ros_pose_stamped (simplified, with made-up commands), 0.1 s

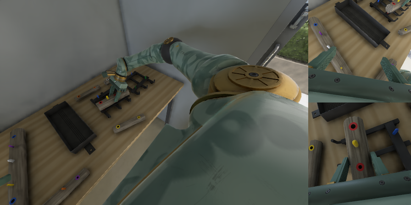R 568 -267 82, 10 57 -82, 98 -18 -1, 51. L 526 224 190, 35 -60 -72, -86 -50 0, 110. Base. Head -53 52. Camera 101 -60 601, 37 -49 -79, -80 -61 0
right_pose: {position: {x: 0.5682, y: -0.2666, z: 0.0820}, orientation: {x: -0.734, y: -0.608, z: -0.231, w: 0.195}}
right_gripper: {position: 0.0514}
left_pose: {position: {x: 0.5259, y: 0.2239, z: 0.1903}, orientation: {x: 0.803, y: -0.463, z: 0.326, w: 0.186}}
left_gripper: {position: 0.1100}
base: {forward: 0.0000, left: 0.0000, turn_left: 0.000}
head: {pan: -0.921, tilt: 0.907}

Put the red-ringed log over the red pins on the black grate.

right_pose: {position: {x: 0.5676, y: -0.2668, z: 0.0778}, orientation: {x: -0.734, y: -0.607, z: -0.231, w: 0.197}}
right_gripper: {position: 0.0412}
left_pose: {position: {x: 0.5254, y: 0.2239, z: 0.1906}, orientation: {x: 0.803, y: -0.463, z: 0.327, w: 0.186}}
base: {forward: 0.0000, left: 0.0001, turn_left: 0.000}
